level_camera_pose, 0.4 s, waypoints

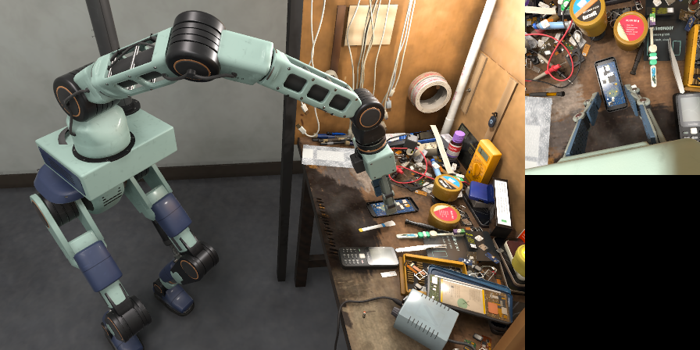R 303 685 727, 35 93 6, 17 0 -98, 56. Camera 727, 0 64 77, 100 0 0
R576671432535593506517500402056

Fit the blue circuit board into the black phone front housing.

R568657431535593506517500401076
